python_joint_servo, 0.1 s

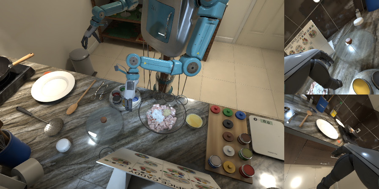R joints -13 41 7 109 35 -57 9, 382 -405 103, 0 0 -100, 100 0 0, 96, tips 15 -12 123, 21 106 124, 4 106 125. L joints 25 14 -36 94 -12 -99 78, 477 211 114, 0 -1 -100, -65 -76 0, 60, tips 15 -9 125, 24 -84 126, 6 -84 125. Torso joints 495. Base. Camera 728 645 796, -38 -50 -78, -79 61 -1
right.servo_j([-0.233, 0.708, 0.114, 1.909, 0.618, -1.004, 0.160])
right.gripper.move(0.096)
right.move_thumb(0.015, -0.012, 0.123)
right.move_index(0.021, 0.106, 0.124)
right.move_middle(0.004, 0.106, 0.125)
left.servo_j([0.437, 0.249, -0.622, 1.639, -0.203, -1.732, 1.362])
left.gripper.move(0.060)
left.move_thumb(0.015, -0.009, 0.125)
left.move_index(0.024, -0.084, 0.126)
left.move_middle(0.006, -0.084, 0.125)
torso.move(0.495)
base.move(0.000, 0.000, 0.000)

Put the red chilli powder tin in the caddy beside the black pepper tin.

right.servo_j([-0.232, 0.707, 0.114, 1.909, 0.617, -1.005, 0.160])
left.servo_j([0.383, 0.324, -0.527, 1.690, -0.187, -1.750, 1.382])
left.move_thumb(0.016, -0.009, 0.125)
